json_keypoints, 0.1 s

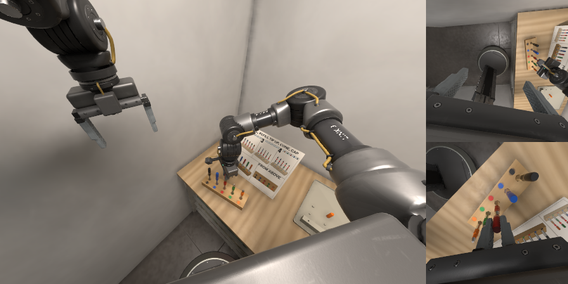R 462 -171 171, 0 0 -100, 100 8 0, 14. L 430 118 543, -8 -2 -100, 25 -97 0, 110. Base. Camera 128 -21 783, 67 -17 -72, -24 -97 0
{"right": {"points": [461.8, -171.6, 291.4, 444.8, -172.7, 171.4, 478.7, -170.1, 171.4]}, "left": {"points": [440.2, 120.3, 662.4, 446.2, 55.0, 542.8, 414.1, 181.0, 543.0]}, "base": [0.0, 0.0, 0.000]}

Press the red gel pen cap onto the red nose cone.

{"right": {"points": [462.2, -170.5, 284.2, 452.1, -171.2, 164.2, 472.3, -169.6, 164.2]}, "left": {"points": [440.6, 121.3, 662.1, 446.6, 55.9, 542.4, 414.4, 181.9, 542.6]}, "base": [0.0, -0.2, 0.000]}
